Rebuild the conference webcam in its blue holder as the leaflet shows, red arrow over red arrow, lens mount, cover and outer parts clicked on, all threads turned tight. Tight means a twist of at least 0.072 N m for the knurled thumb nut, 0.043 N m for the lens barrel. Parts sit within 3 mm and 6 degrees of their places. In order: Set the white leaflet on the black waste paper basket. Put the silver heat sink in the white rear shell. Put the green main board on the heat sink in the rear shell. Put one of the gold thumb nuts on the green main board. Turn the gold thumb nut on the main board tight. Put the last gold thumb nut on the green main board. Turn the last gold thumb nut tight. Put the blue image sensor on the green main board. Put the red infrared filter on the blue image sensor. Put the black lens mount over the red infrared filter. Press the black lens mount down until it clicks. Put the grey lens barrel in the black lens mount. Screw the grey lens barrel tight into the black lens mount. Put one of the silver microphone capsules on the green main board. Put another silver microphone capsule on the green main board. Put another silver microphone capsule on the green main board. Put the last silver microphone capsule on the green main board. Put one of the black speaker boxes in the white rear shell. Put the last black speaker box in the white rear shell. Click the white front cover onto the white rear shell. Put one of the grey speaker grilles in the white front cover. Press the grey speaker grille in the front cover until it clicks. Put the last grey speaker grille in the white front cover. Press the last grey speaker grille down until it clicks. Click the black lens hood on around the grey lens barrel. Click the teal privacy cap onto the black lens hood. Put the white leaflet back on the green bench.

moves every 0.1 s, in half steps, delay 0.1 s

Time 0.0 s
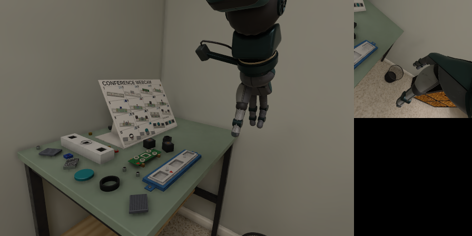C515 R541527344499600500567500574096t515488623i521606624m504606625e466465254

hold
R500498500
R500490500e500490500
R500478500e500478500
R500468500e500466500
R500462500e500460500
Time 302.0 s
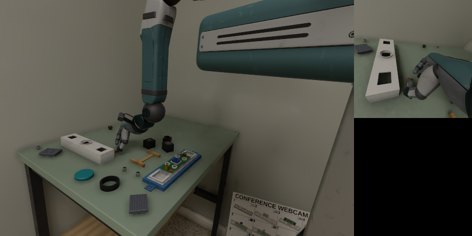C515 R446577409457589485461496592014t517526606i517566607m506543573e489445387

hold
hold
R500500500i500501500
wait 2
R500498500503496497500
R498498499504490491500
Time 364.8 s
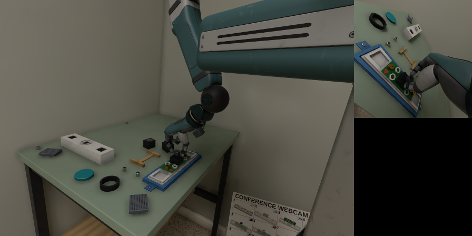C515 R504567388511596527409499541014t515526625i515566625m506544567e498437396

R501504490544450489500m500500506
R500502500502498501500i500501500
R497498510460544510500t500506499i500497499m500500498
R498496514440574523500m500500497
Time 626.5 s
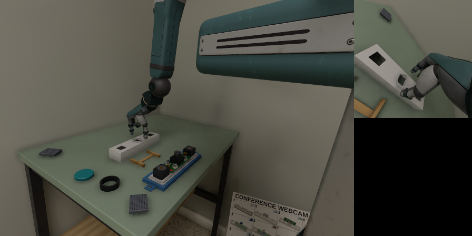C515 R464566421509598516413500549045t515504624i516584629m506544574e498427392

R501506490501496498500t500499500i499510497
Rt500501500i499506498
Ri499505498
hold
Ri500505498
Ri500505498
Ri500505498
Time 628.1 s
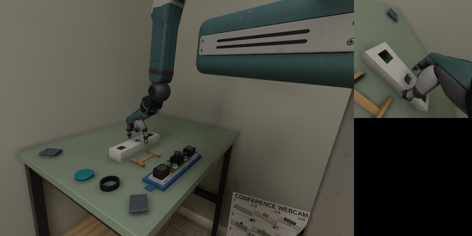C515 R464571420510598516412501548048t515504624i515590628m506544574e496430392

R501512498i500504498
R501504498i500504498
Ri500504498
Rt500506500i500509498
Ri500502498
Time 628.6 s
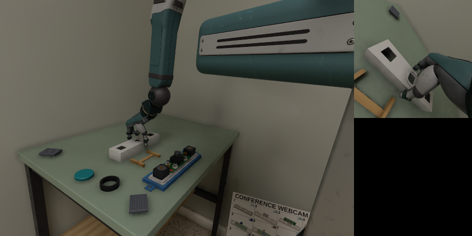C515 R464573420509598516412500548047t515504624i515590628m506544574e496434392

Rt500506500
Rt500505500i500497498
Rt500505500i500494499
Ri500491499
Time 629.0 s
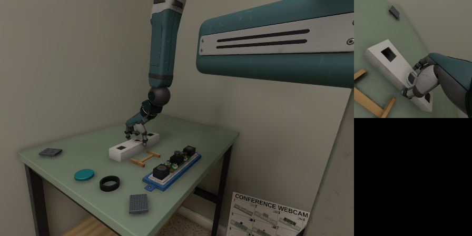C515 R464573420509598516412500548042t516511624i515591626m506544574e496434392

Rt500499500i499500500
Rt500505500i500496500m500500499
Rt500513499i501489500m500500497
Rt501520497i502481498
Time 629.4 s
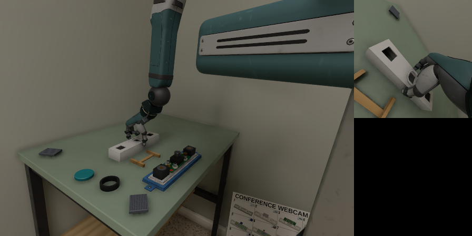C515 R464573420509598516412500548035t515514624i515585625m506544574e496434392

Ri501483499m500500497
Rt501519497i501481498m500500497
Rm500500497
Rm500500497
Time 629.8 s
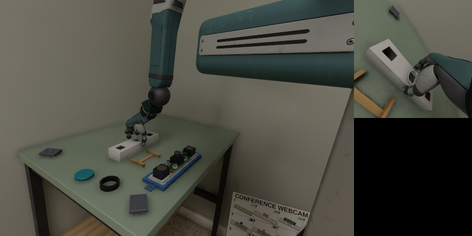C515 R464573420509598516412500548032t515517624i515584625m506544569e496434392

Rm500500497
R500498500
R500490500m500500497
R500480500
R500482500m500500497
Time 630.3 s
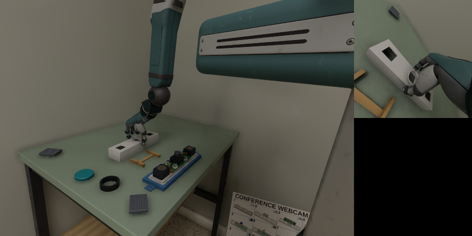C515 R464572420509598516412500548032t515517624i515584625m506544565e496432392

hold
hold
Rm500501499
R502498501
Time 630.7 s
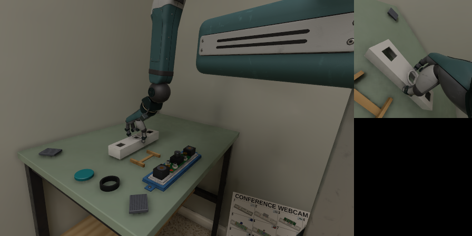C515 R464570420509598516412500548032t515517624i515584625m506544563e496431392

R502490501e500490500
R500476500e500478500
R500468500e500468500
R500470500e500472500
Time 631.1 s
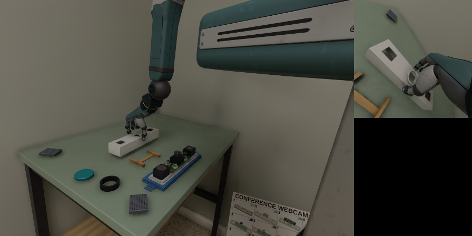C515 R464566420509598516412500548033t515517624i515584625m506545563e496426392

R500484500
hold
hold
hold
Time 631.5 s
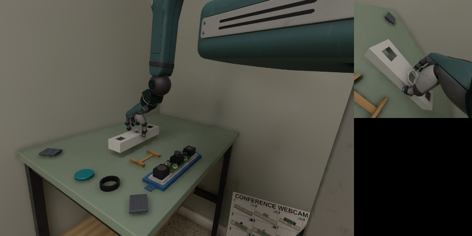C515 R464564420509598516412500548033t515517624i515584625m506545563e496425392

hold
R502474499
R508452494
R528454479
R549468463
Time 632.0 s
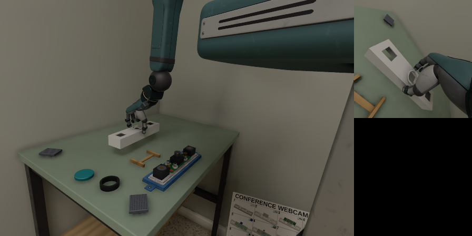C515 R465559419509598516412500548033t515517624i515584625m506545563e497420391

R567484451500502500500
R579496442
R585500436500502500500
R588500434501502498500
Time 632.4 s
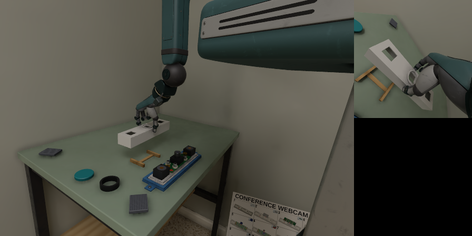C515 R478555409509598517413500549033t515517624i515584625m506545563e500414390

R587500436499504498500
R582500439
R575502445500504500500
R562502454500504500500
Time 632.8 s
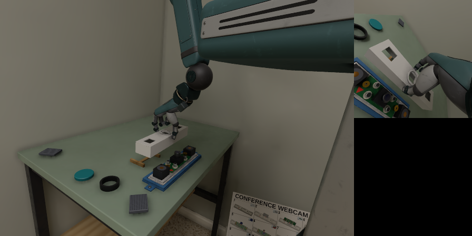C515 R496555395510598516414501551033t515517624i515584625m506545563e500417392

R541506470t502519496
R523510485
R510508494
R502504499
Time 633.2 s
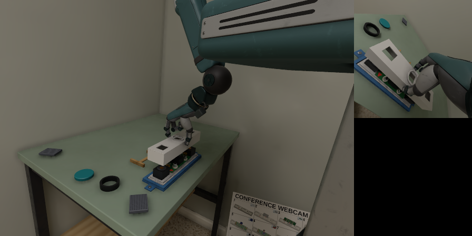C515 R506556388511598516415501552032t516517624i515584625m506545563e500424395

hold
hold
hold
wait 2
R500512500
